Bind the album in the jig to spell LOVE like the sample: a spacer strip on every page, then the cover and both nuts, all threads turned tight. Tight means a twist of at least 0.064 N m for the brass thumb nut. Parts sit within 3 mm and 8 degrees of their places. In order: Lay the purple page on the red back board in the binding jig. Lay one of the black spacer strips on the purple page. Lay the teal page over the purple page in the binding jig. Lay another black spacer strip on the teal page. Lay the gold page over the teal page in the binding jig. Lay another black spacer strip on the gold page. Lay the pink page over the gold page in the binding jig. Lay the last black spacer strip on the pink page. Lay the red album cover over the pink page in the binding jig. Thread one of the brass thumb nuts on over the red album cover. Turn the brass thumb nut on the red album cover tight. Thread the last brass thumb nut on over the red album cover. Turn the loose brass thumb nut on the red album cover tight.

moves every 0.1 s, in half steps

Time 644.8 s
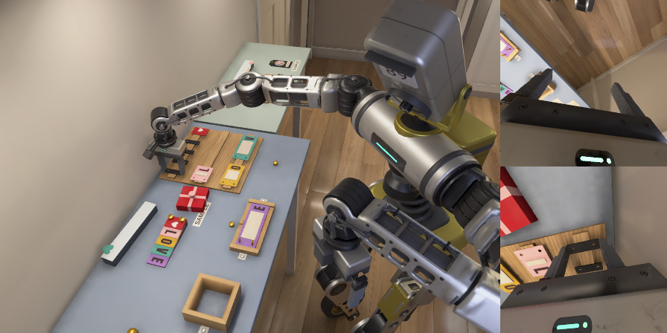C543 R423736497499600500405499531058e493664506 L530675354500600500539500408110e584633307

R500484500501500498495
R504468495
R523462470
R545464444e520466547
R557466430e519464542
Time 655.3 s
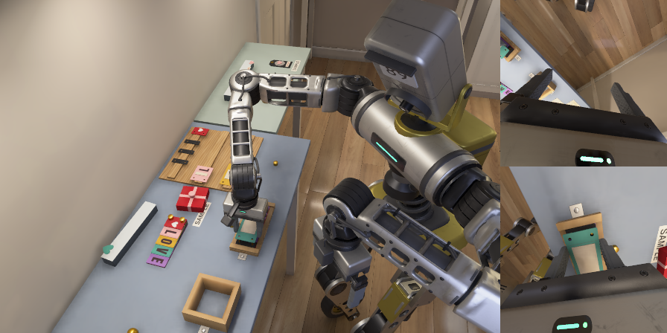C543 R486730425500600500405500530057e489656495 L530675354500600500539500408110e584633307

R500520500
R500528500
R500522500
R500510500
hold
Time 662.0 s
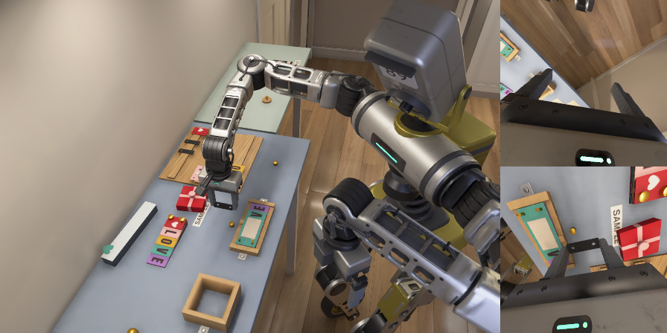C543 R471723442500600501405500530058e494652510 L530675354500600500539500408110e584633307

R552514414
R554516415
R549516424500502500500
R541514436
R526514455
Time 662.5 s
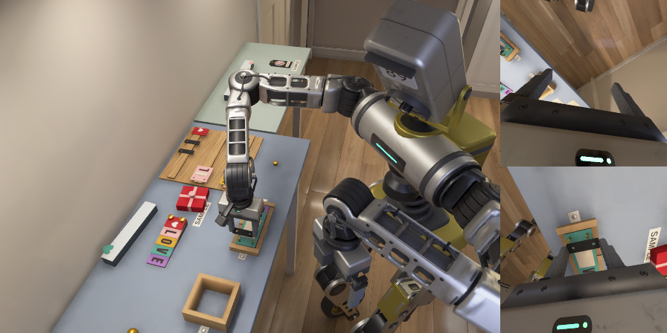C543 R484727422500600501405500531058e489654493 L530675354500600500539500408110e584633307

R510514480
R502512497
hold
hold
hold
R499506502500498500500
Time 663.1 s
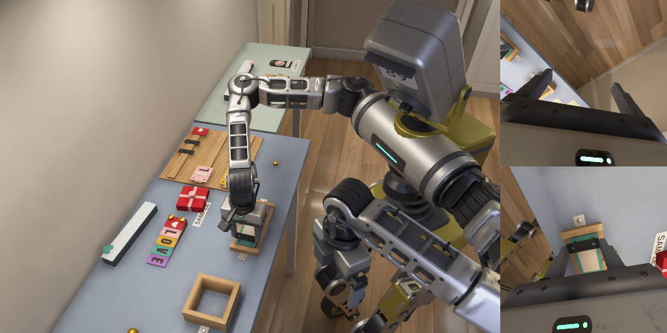C543 R485729421500600500405500531058e488655490 L530675354500600500539500408110e584633307

R499514502
R500524500
R498526499
R500518500
R500508500
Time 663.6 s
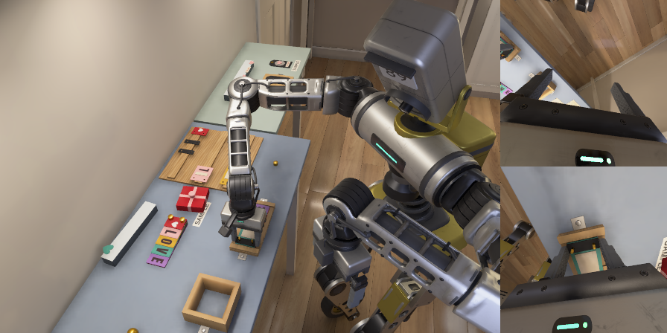C543 R485734421500600501405500531058e488658489 L530675354500600500539500408110e584633307

hold
hold
R500500500500500500512
hold
hold
hold
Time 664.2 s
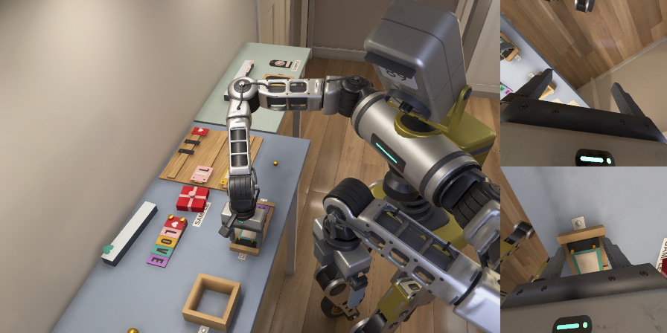C543 R485734421500600501405500531070e488658489 L530675354500600500539500408110e584633307

R500494500
R500470500
R498448506
R494458535e508472539
R488478569
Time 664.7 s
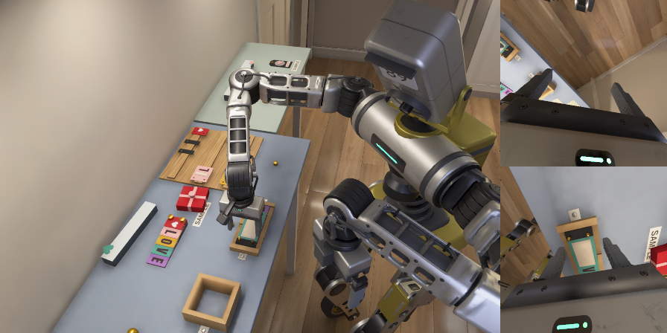C543 R483726426500600500405500531070e489654494 L530676354500600500539500408110e584633307

R484490588
R482494594
R482498594
R484502595
R484506595e546498572
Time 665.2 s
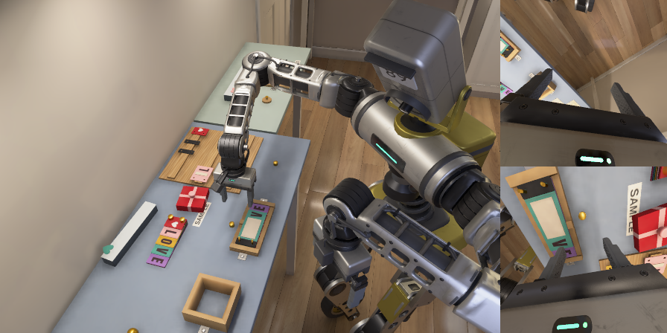C543 R478725452500600500405500531070e498653517 L530675354500600500539500408110e584633307

R482508594
R483510592
R483514592
R484518588
R486520579
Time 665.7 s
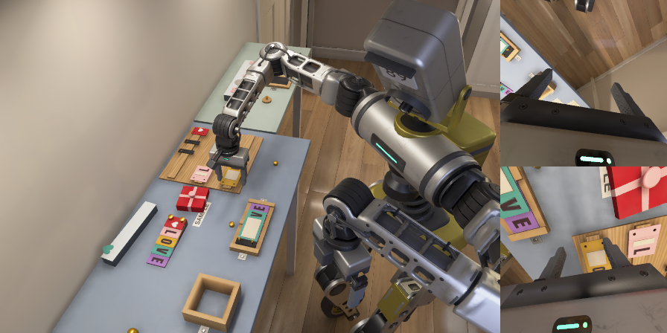C543 R474729477500600500405500531070e512655534 L530675354500600500539500408110e584633307

R489516562
R493512542500500500500
R494506521
R498502506
hold
hold
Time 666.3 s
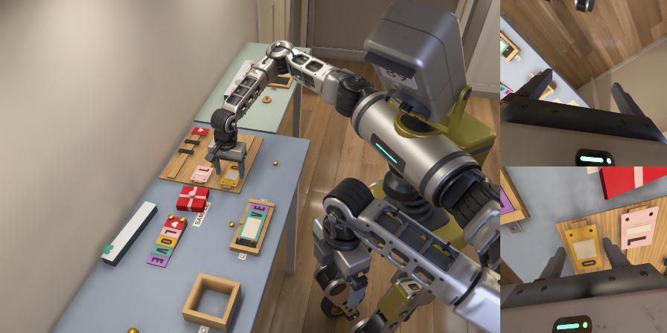C543 R472731485500600500405500530070e517656538 L530675354500600500539500408110e584633307

R500512497
R500522497
R498522499
R498514499
R500508500
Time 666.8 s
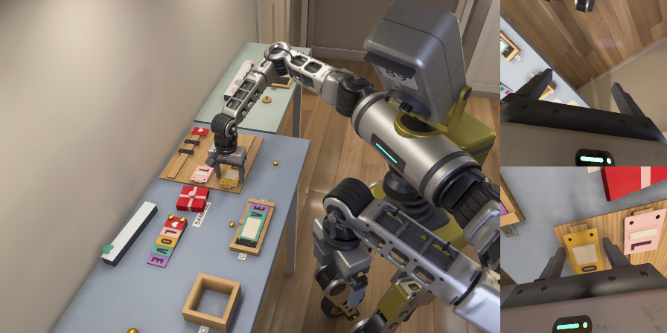C543 R472735485500600500405500531070e516657537 L530675354500600500539500408110e584633307

hold
hold
hold
R500500500500500500484
hold
hold
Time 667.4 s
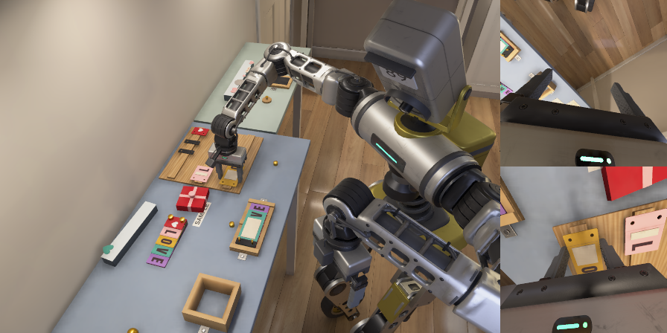C543 R472736485500600500405500531057e516657537 L530675354500600500539500408110e584633307

hold
R500490500
R500474500500500500496
R504466481e496488499
R511468446e476486482
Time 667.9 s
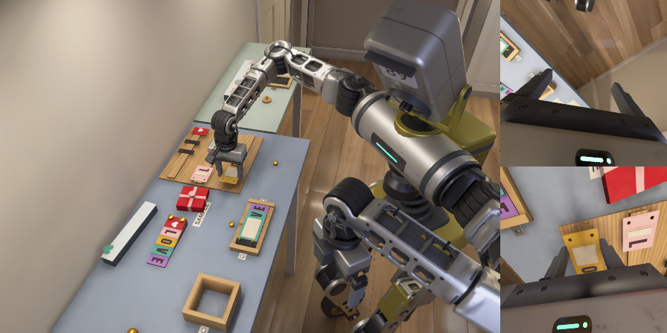C543 R473730482500600500405500531057e516656537 L530675354500600500539500408110e584633307

R518474419e459490464
R521480406e451492456
R522484404e446492445
R521488401e445492436
R521492401e448492433
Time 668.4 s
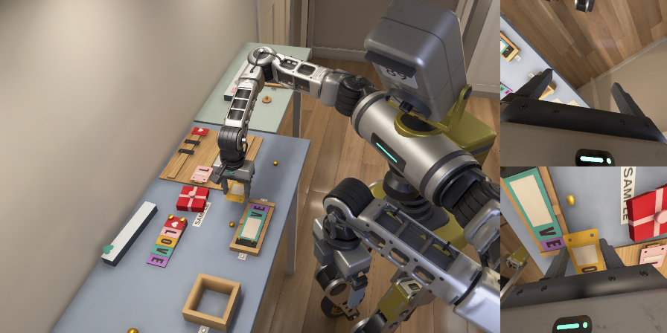C543 R479726456500600501405500531057e503653523 L530675354500600500539500408110e584633307

R521496401
R521500401
R523504402
R520506410
R516508425
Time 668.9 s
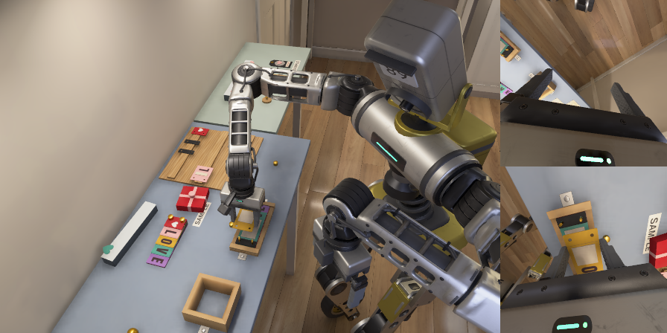C543 R484726432500600501405500531057e491654501 L530675354500600500539500408110e584633307

R510512450e486502455
R504516478
R501514496
hold
R499502502500502500500
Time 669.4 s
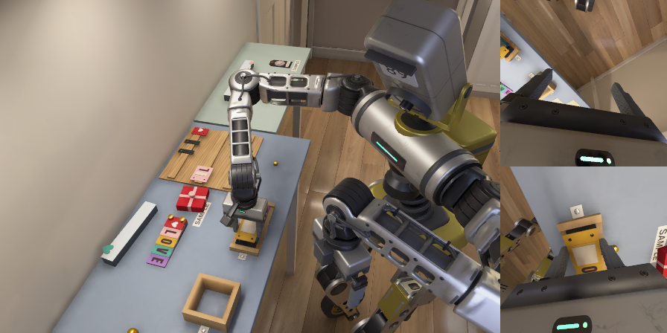C543 R486729425500600500405500531057e489655494 L530675354500600500539500408110e584632307

hold
hold
R500506500
R500514500
R500520500
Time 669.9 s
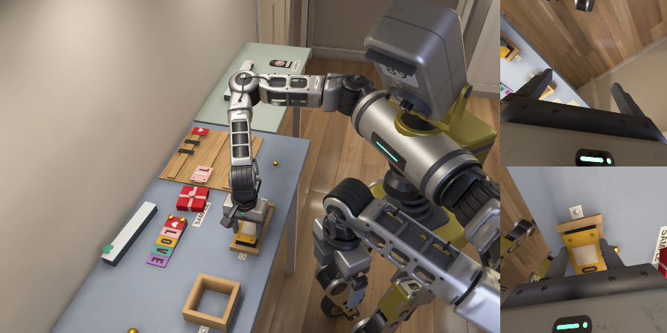C543 R486731425500600500405500531057e489656494 L530675354500600500539500408110e584633307

R502524501
R502518501
R500512503500500500504
hold
hold
hold
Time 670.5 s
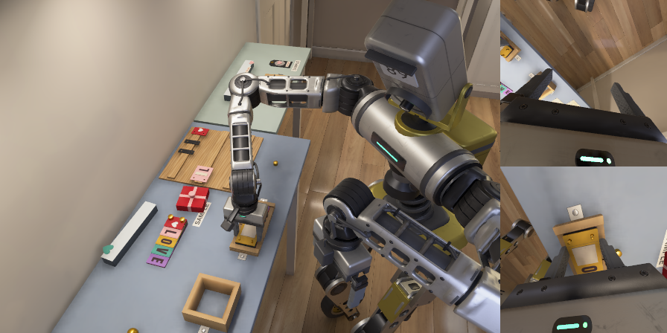C543 R486734425500600500405500531057e489657494 L530675354500600500539500408110e584633307

hold
R500500500500498500513
hold
hold
R498500499
R498484499
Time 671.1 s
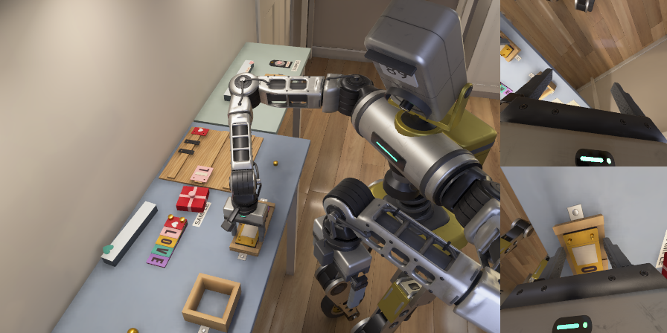C543 R486734425500600500405500531070e489657494 L530675354500600500539500408110e584633307

R500458500
R490450520
R471466556
R456478582
R450482593
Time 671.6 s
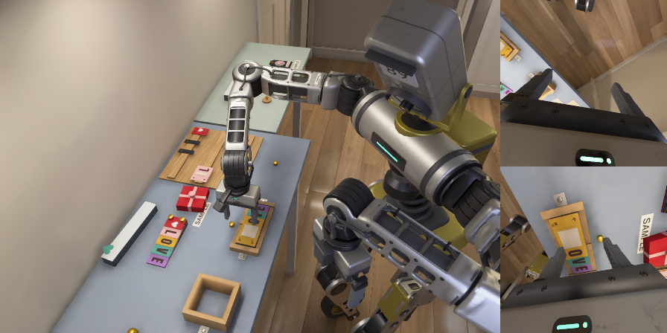C543 R480725436500600500405500531070e492653505 L530675354500600500539500408110e584633307

R449484594
R448486596e536492565
R448490596e537492558
R445496596
R448502596
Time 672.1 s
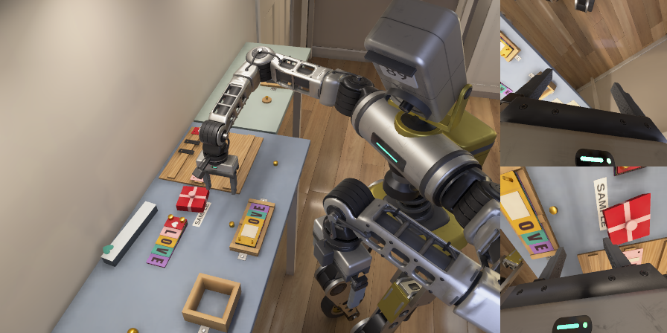C543 R465722462500600500405500531070e502652523 L530675354500600500539500408110e584633307

R448508596
R448512596502498501500
R448514596
R448514596
R447512598
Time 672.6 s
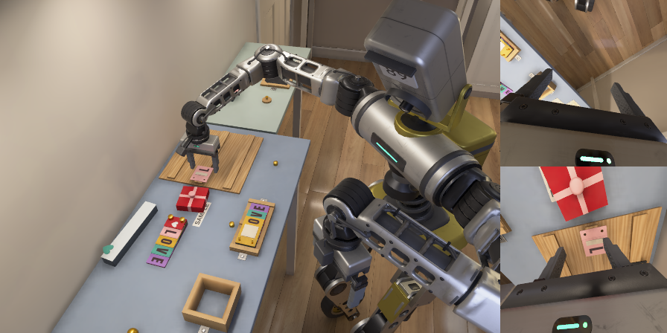C543 R450725489500600500405500530070e508654530 L530675354500600500539500408110e584633307

R446512595e497502500
R446512595e490502493
R449516592500498500500e485504484
R453520590
R459518574
